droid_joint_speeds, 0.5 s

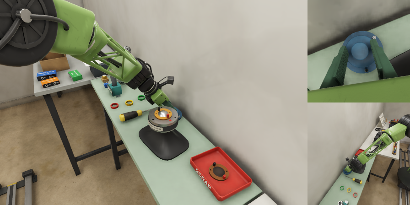R joints -1 58 72 -53 35 -90, 1149 -85 38, 41 -45 -79, -74 -68 0, 46. Torso joints 578. Base. Camera 504 -286 530, 75 33 -57, 39 -92 -2

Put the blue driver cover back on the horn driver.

[0.00, 0.00, 0.01, -0.01, -0.02, 0.01, 0.56, 0.000, 0.000, 0.000, 0.000]
